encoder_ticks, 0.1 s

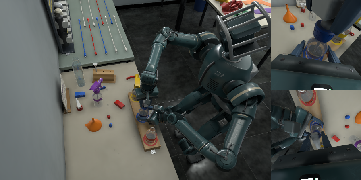R joints 115 -2 -112 63 -57 83 152, 505 46 181, 0 1 -100, 100 -7 0, 34. L joints 67 46 -85 116 -148 33 -134, 508 31 75, 60 -64 -48, -73 -69 1, 70. Torso joints 274. Base. Camera 773 631 1087, -21 -59 -78, -96 28 4
3359,2029,776,2767,1402,2989,3777,34,2811,2572,1078,3365,365,2424,519,70,274,0,0,2048

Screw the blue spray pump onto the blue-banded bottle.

3359,2029,776,2768,1401,2988,3778,42,2809,2571,1079,3366,359,2428,521,72,274,0,0,2048
